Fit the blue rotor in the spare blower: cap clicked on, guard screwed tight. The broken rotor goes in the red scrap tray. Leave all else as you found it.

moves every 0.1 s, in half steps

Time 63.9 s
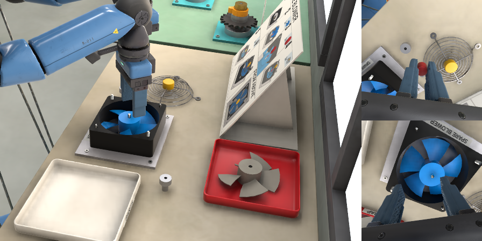C535 R481665484500600500454500589057e413621445 L479664537500600500586500551017e402621550

R547480406498468501493 L498502441500498500500
R551494396498468501500 L498506409500496500500
R553500395500468500497 L497508391
R551502396500468500500 L495506385498498501500
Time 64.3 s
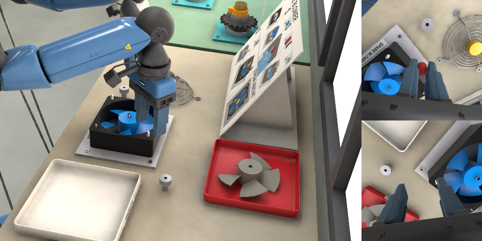C535 R493663462500600501434499575051e416621444 L478665517500600501585499553017e406621550

R549518405497468499496 L495506385498496501500
R542544418497468499500 L495508385
R530556441497468499497 L496512403497498499500
R513552471499470498500 L497516435497498499500
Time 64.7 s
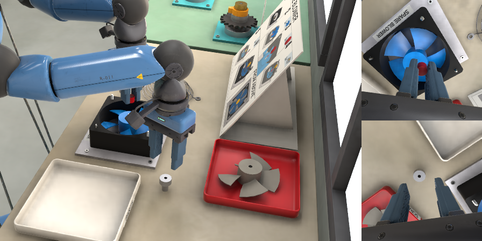C535 R501673446499600500418499557044e421620442 L478668494500600501584499555017e415621543

R504536491499476498500 L499514466498498501500
L500506488
hold
R499500503 L498500501
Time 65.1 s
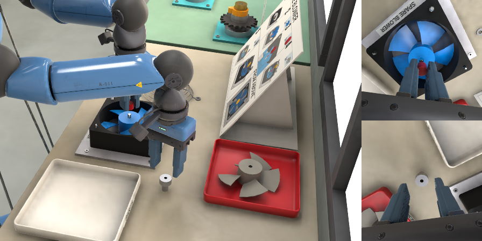C535 R501676446500600500413500550044e421620442 L478669491500600500583500555017e417620541

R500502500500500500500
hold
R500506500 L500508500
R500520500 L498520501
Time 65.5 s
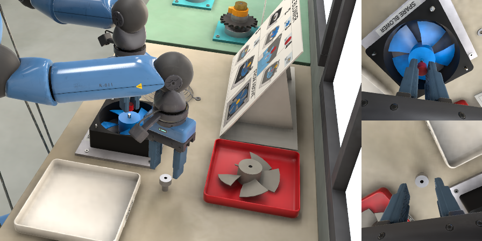C535 R501677446500600500413500550044e421620442 L478670491500600500583500555017e416620541

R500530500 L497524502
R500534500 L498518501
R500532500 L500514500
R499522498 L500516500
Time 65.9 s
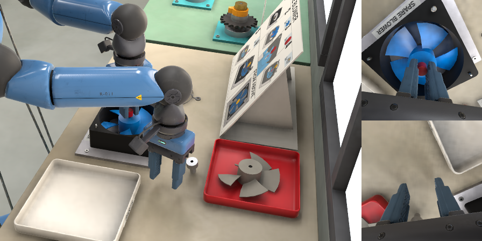C535 R501685446500600500413500550044e421620442 L477675491500600500583500555017e416620542

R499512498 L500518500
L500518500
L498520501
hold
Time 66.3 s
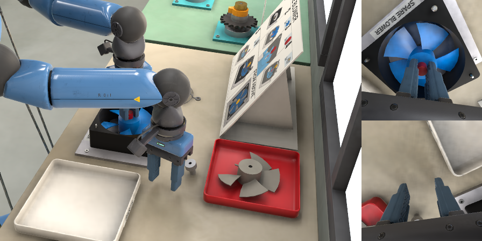C535 R500685446500600500413500550044e421620442 L478676491501600500583499555017e416620542

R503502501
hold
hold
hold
